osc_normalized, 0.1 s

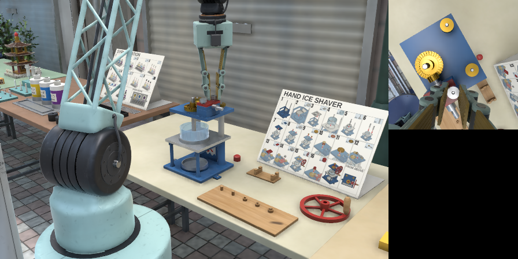R 233 -639 310, 0 0 -100, -62 -79 0, 22. Base. Camera -679 415 686, 65 -68 -35, -73 -68 -3

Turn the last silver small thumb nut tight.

[0.000, 0.000, 0.000, 0.000, 0.000, -0.216, 0.84, 0.000, 0.000, 0.000]
